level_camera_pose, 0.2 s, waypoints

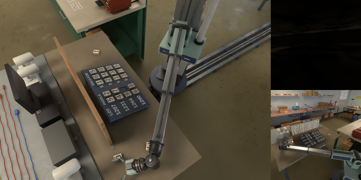R -126 1073 136, -94 31 -16, 16 -1 -99, 96. Base. Camera 1100, 0 85 53, 100 0 0
R468768284406531484516499401096 B500500500

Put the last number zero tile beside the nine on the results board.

R476769284406532484516499401096
